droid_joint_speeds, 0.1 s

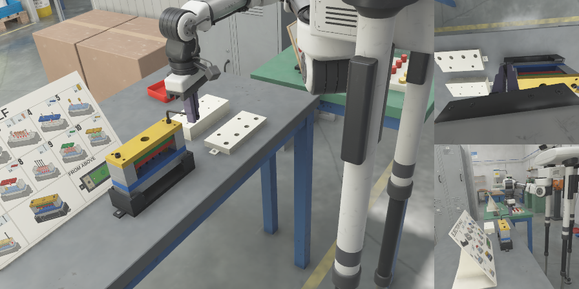R joints 53 101 -80 138 -76 89 76, 543 92 179, 0 -1 -100, -16 99 -1, 5. Torso joints 669. Base. Camera -93 735 698, 55 -62 -56, -79 -61 -10

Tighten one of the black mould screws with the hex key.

[-0.15, 0.08, -0.05, -0.03, 0.01, -0.09, 0.76, 1.00, 0.002, 0.000, 0.000, 0.00]
